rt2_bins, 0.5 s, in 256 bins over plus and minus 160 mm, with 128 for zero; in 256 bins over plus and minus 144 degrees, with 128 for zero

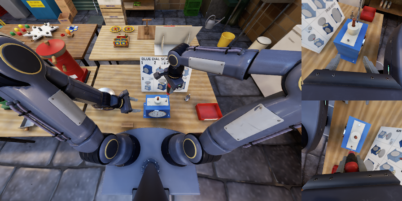R 366 -108 310, 1 0 -100, 91 41 1, 29. L 321 89 186, 21 -67 -72, -96 -30 0, 72. Base. Head 0 62. Camera 36 0 788, 47 0 -88, 0 -100 0

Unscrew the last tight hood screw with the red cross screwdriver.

0 128 128 128 128 128 182 255 128 128 128 128 128 128 89 128 128 128 128 128
